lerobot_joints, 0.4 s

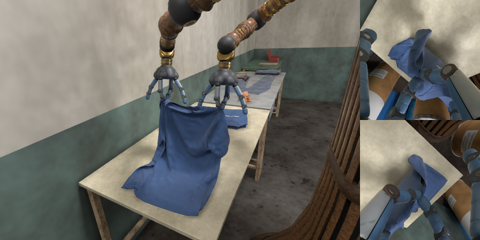R joints 52 69 -123 127 53 -67 5, 440 -93 1162, 1 21 -98, 17 96 21, 0, tips 0 -10 174, 116 0 177, 0 5 171, -116 0 177. L joints -8 70 -93 47 70 -84 148, 752 -109 1175, 1 21 -98, 0 -98 -21, 0, tips 0 11 174, 116 0 177, 0 -9 173, -116 0 177. Torso joints 749. Base. Camera 205 794 1492, 42 -82 -39, -90 -44 -6
{"right_j1.pos": 52.1, "right_j2.pos": 69.4, "right_j3.pos": -123.2, "right_j4.pos": 126.8, "right_j5.pos": 53.2, "right_j6.pos": -66.5, "right_j7.pos": 4.7, "right_grip.pos": 0, "right_thumb_x.pos": 0.0, "right_thumb_y.pos": -10.3, "right_thumb_z.pos": 174.5, "right_index_x.pos": 115.6, "right_index_y.pos": -0.1, "right_index_z.pos": 177.3, "right_middle_x.pos": -0.3, "right_middle_y.pos": 5.5, "right_middle_z.pos": 171.2, "right_ring_x.pos": -116.1, "right_ring_y.pos": 0.2, "right_ring_z.pos": 176.6, "left_j1.pos": -7.6, "left_j2.pos": 70.2, "left_j3.pos": -92.7, "left_j4.pos": 47.0, "left_j5.pos": 69.6, "left_j6.pos": -84.1, "left_j7.pos": 148.0, "left_grip.pos": 0, "left_thumb_x.pos": 0.0, "left_thumb_y.pos": 10.9, "left_thumb_z.pos": 174.3, "left_index_x.pos": 116.2, "left_index_y.pos": 0.0, "left_index_z.pos": 176.6, "left_middle_x.pos": 0.4, "left_middle_y.pos": -8.6, "left_middle_z.pos": 172.6, "left_ring_x.pos": -115.9, "left_ring_y.pos": 0.1, "left_ring_z.pos": 176.7, "t1.pos": 748.7, "forward.pos": 0.0, "left.pos": 0.0, "turn_left.pos": 0.0}

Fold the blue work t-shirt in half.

{"right_j1.pos": 51.8, "right_j2.pos": 69.2, "right_j3.pos": -123.0, "right_j4.pos": 126.7, "right_j5.pos": 53.1, "right_j6.pos": -66.7, "right_j7.pos": 5.0, "right_grip.pos": 0, "right_thumb_x.pos": 0.0, "right_thumb_y.pos": 5.9, "right_thumb_z.pos": 163.0, "right_index_x.pos": 115.4, "right_index_y.pos": -0.1, "right_index_z.pos": 177.4, "right_middle_x.pos": 0.2, "right_middle_y.pos": -14.3, "right_middle_z.pos": 155.8, "right_ring_x.pos": -116.6, "right_ring_y.pos": 0.2, "right_ring_z.pos": 176.7, "left_j1.pos": -7.2, "left_j2.pos": 70.2, "left_j3.pos": -92.7, "left_j4.pos": 47.4, "left_j5.pos": 69.5, "left_j6.pos": -84.2, "left_j7.pos": 148.0, "left_grip.pos": 0, "left_thumb_x.pos": 0.0, "left_thumb_y.pos": -4.7, "left_thumb_z.pos": 163.9, "left_index_x.pos": 116.2, "left_index_y.pos": 0.0, "left_index_z.pos": 176.7, "left_middle_x.pos": 0.0, "left_middle_y.pos": 14.5, "left_middle_z.pos": 155.4, "left_ring_x.pos": -115.6, "left_ring_y.pos": 0.1, "left_ring_z.pos": 176.9, "t1.pos": 748.7, "forward.pos": 0.0, "left.pos": -2.2, "turn_left.pos": 0.0}
